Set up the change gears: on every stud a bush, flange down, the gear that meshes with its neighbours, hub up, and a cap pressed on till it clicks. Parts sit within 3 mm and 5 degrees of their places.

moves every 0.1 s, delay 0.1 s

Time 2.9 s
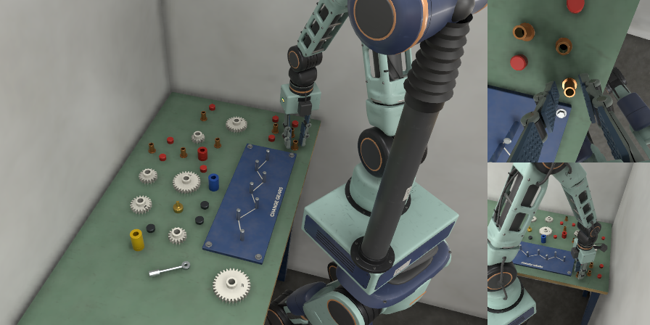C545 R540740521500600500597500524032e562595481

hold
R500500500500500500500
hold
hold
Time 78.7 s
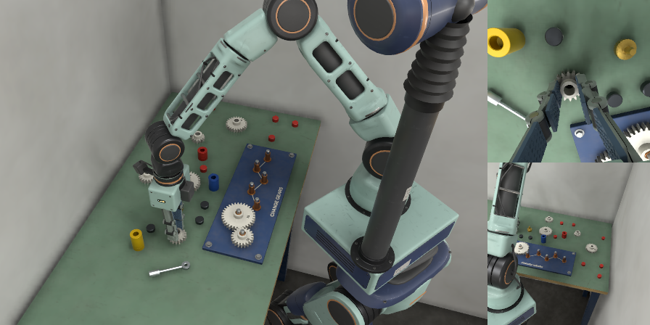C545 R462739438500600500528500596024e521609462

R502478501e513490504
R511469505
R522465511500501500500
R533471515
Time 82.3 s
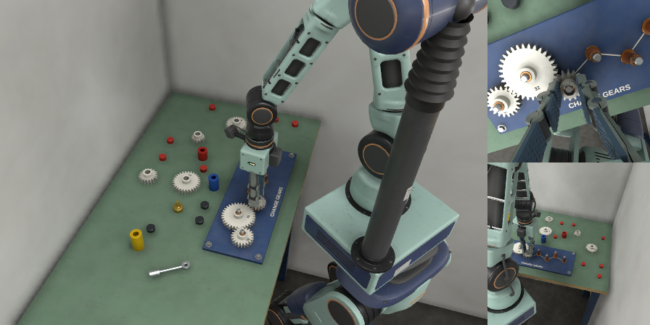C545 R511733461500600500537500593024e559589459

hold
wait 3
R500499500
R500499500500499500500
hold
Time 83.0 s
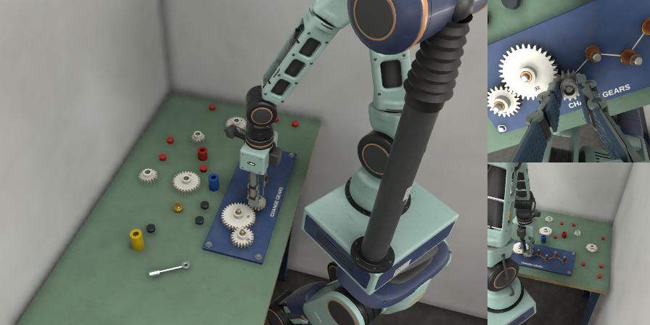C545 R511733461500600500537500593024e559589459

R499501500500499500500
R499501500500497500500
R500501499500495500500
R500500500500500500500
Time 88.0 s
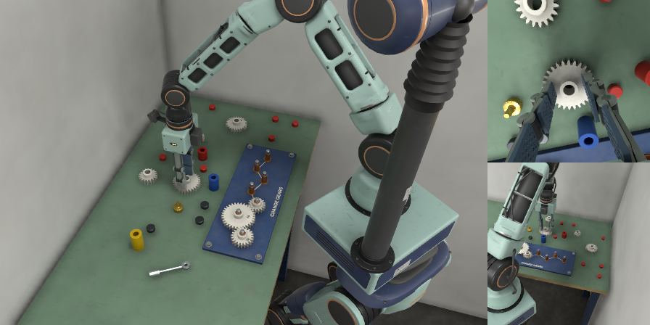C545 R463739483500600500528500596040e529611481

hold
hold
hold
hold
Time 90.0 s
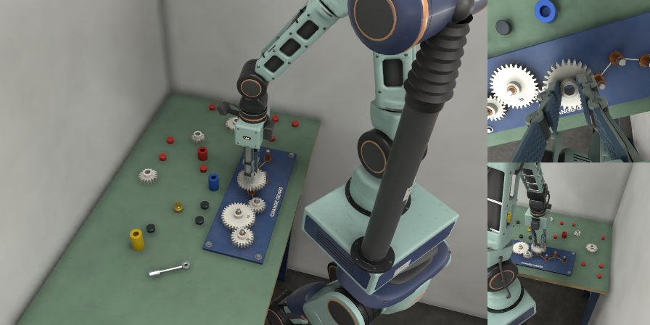C545 R507726474500600499529501596024e562589461

hold
R500501500501500501500
R500502500
R500503500501501501500
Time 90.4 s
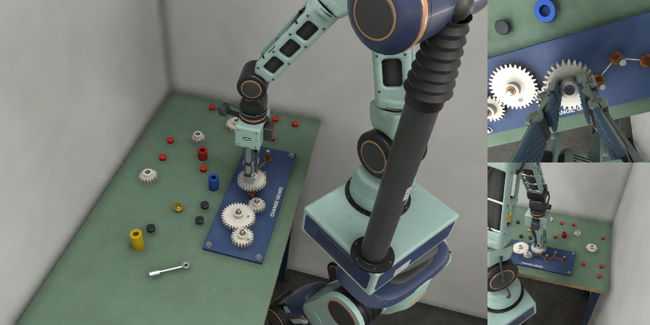C545 R507727474500600500529500596024e562589461

R500505500
R500506500
R500506500
R500505500
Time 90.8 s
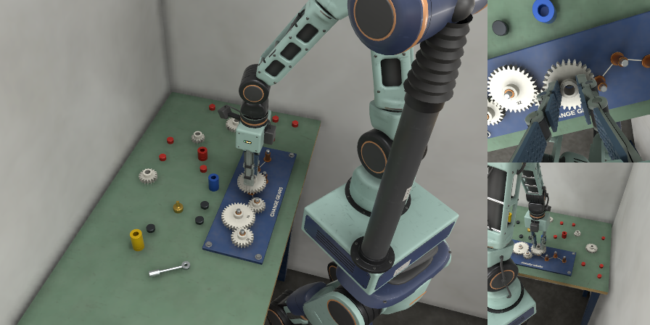C545 R507728474499600501530500595024e561589462

R500505500
R500505500
R500506500
R500506500
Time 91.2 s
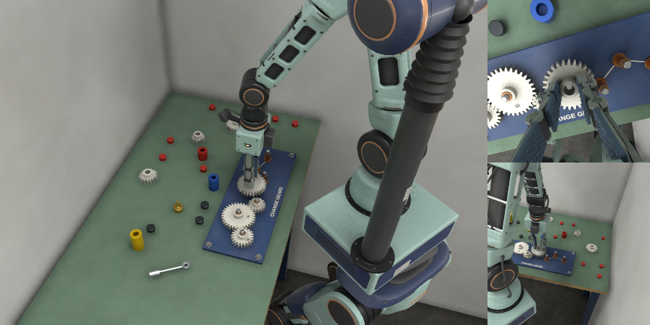C545 R507731474499600501530500595024e559590465

R500506500
R500505500
R500505500
R500505500
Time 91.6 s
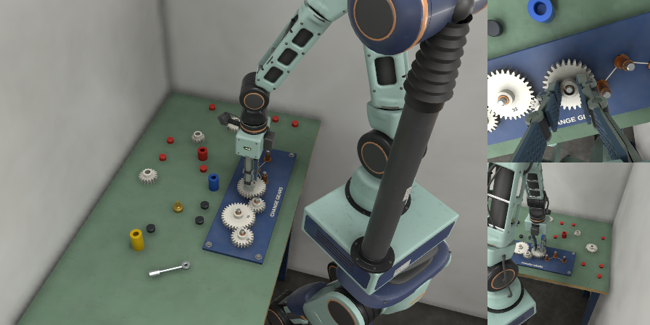C545 R507733474499600501530500595024e557591466

R500506500
R500506500
R500504500
hold
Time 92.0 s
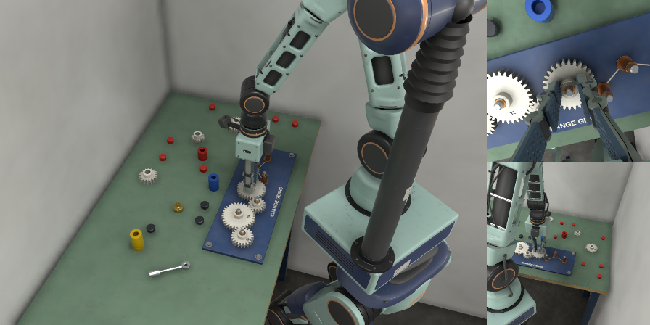C545 R507736474499600501530500595024e555592468

R500500500
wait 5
R500500500500500500510
R500500500500500500507
hold
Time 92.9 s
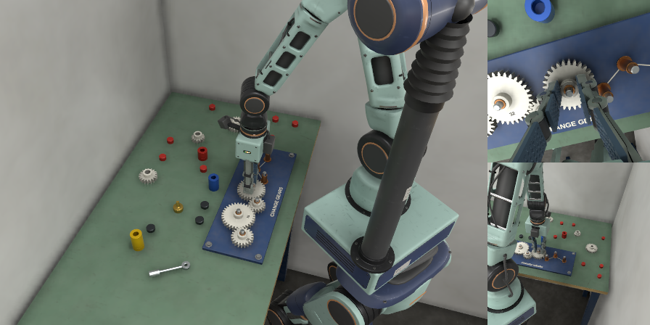C545 R507736474499600501530500595026e555592468

hold
R499495501
R497485504
R491478513499500500509
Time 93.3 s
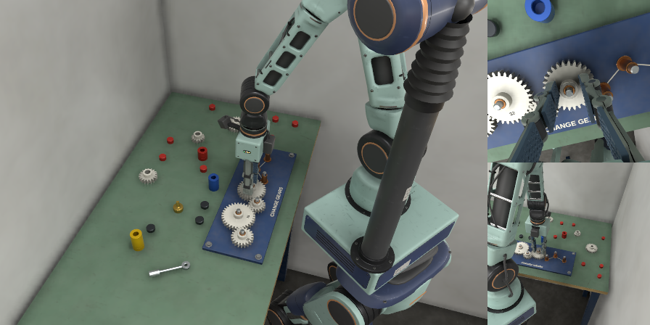C545 R507734474499600501530500595032e557591466

R481477526
R473482538
R470491543
R469497544
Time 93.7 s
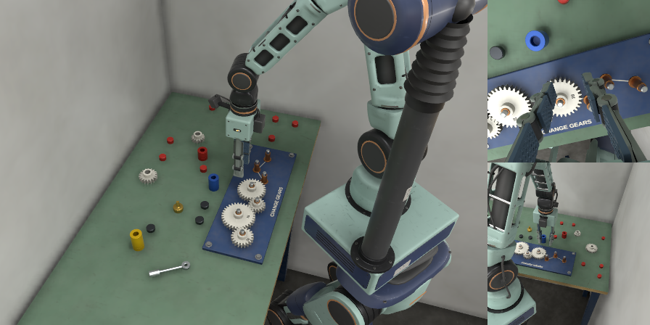C545 R499726485499600500530501595041e558592469

R468500544500499500500
R468500544
R468500544
R468500544501500500500
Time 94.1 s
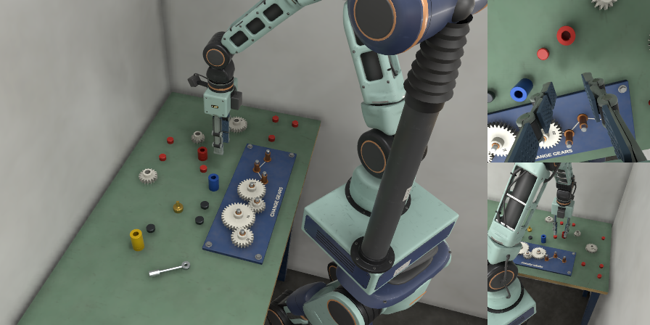C545 R486725504499600498529502596041e550599483

R468501543
R471502539501499500500
R478504530
R485505521
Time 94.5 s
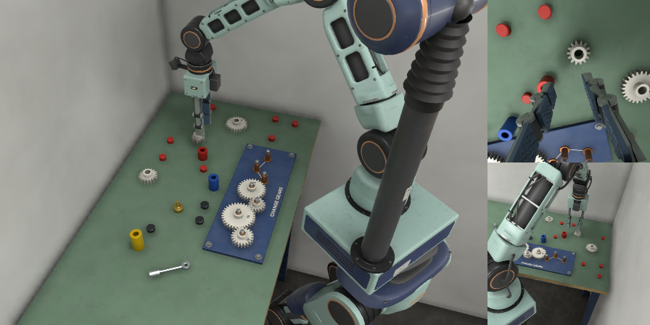C545 R471726524500600498528501596041e540613495

R492506512
R496505505
hold
hold
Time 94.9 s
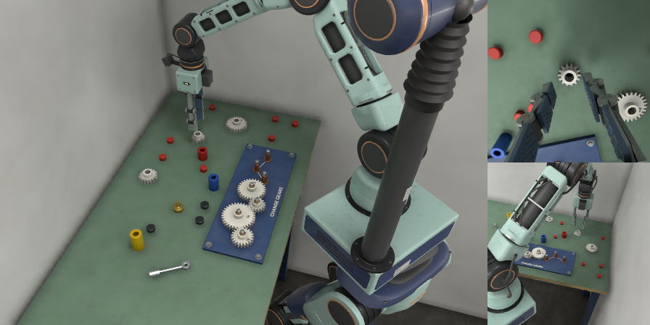C545 R468728529500600499528501596041e538616497

hold
R500513500e499506506
R500525500
R500527501
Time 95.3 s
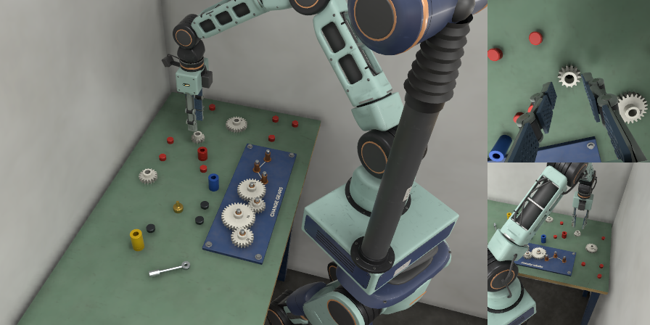C545 R468732528500600499528501596041e537618499

R500521500
R500511500
R500503500
hold
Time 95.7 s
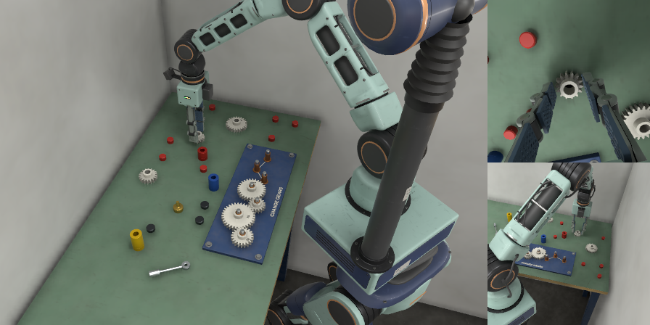C545 R468739529500600499528501596041e535620500

R500500500500500500460
R500500500
hold
hold
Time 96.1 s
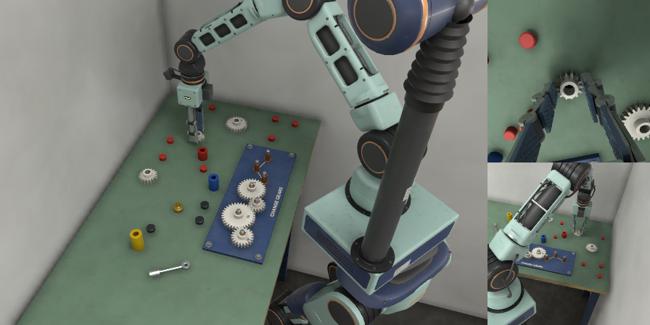C545 R468739529500600499528501596032e535620500

hold
hold
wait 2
R500490500
R502478498
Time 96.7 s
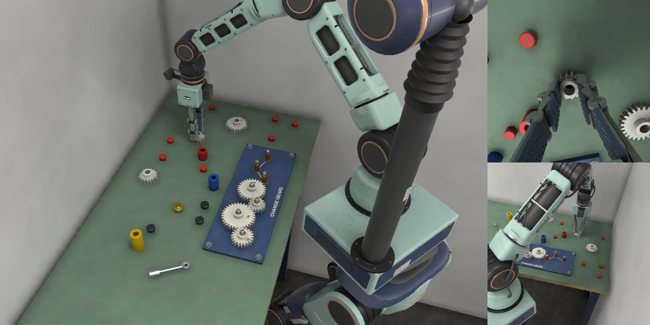C545 R468739529500600499528501596024e535620500

R509468492
R518465484500499500500
R527471475
R533481469500498500500
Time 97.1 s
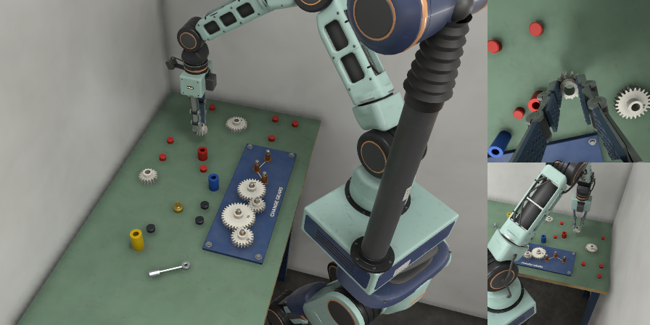C545 R473725524499600500527500596024e544608492

R536491466499497499500
R537496466499498499500
R536499466499498499500
R537500466499497499500
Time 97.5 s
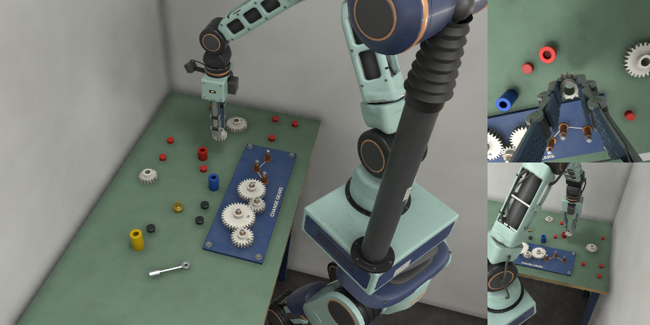C545 R487722511499600500525500597024e552599483

R537500465499497499500
R537500465499498499500
R537501466500498499500
R534503469500497500500
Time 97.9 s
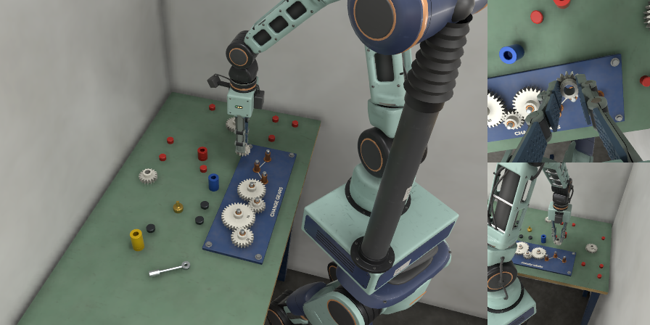C545 R505722494500600500520500598024e564590466

R526506475
R518508483499498499500
R509509492
R503508497
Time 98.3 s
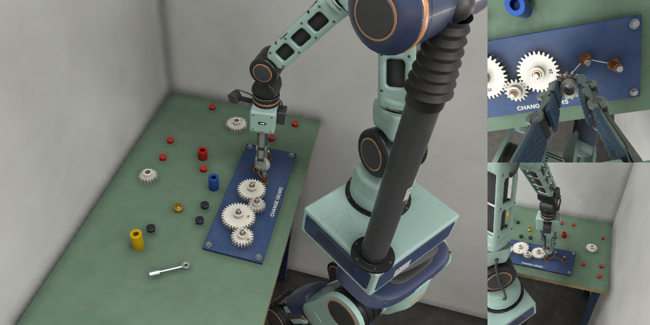C545 R515724485500600500518500598024e567588460

hold
hold
R500500500
hold
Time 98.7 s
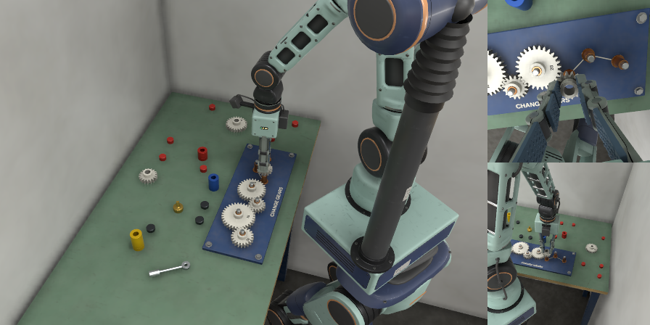C545 R516726484500600500517500599024e566588461

hold
R500501500500498500500
R500503500499496500500
R500504500
R500505500
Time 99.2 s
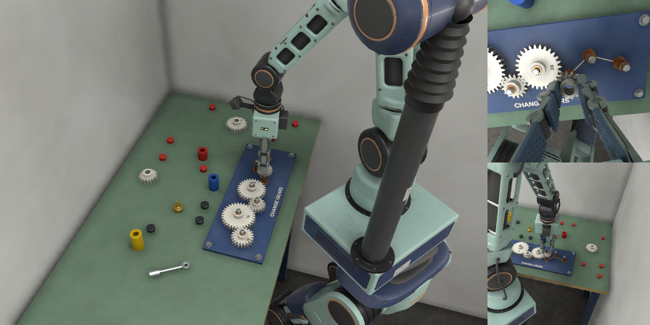C545 R516727484500600499514501599024e566589463

R500506500
R500506500
R500505500
R500505500
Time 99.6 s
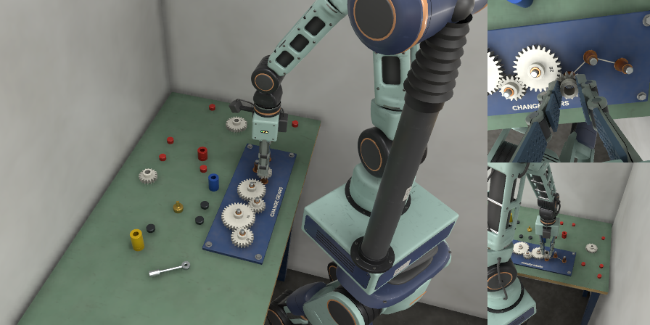C545 R516729484500600499514501599024e565589464

R500506500
R500506500
R500505500
R500505500
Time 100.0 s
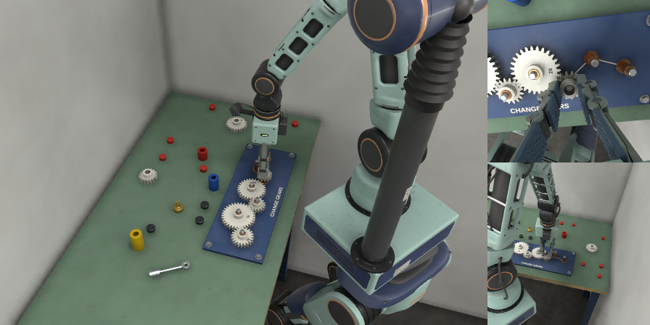C545 R516732484500600499514501599024e563590467

R500506500
R500506500
R500506500
R500506500
